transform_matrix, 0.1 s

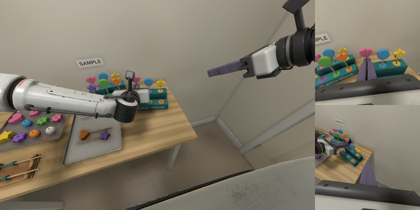R 429 -293 239, 71 28 -65, 37 -93 0, 0. L 589 -27 105, 90 -17 -41, -19 -98 0, 3. Base. Camera 147 -20 446, 65 -17 -74, -25 -97 0
right matrix: 0.601 0.368 0.709 0.429 0.240 -0.930 0.279 -0.293 0.762 0.003 -0.647 0.239; gripper: 0.000
left matrix: 0.402 -0.189 0.896 0.589 -0.075 -0.982 -0.173 -0.027 0.913 0.002 -0.409 0.105; gripper: 0.003
base: 0.000 0.000 0.000

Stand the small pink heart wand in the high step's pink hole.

right matrix: 0.601 0.369 0.709 0.428 0.241 -0.930 0.279 -0.293 0.762 0.003 -0.647 0.238
left matrix: 0.401 -0.190 0.896 0.589 -0.075 -0.982 -0.174 -0.028 0.913 0.002 -0.408 0.088; gripper: 0.000
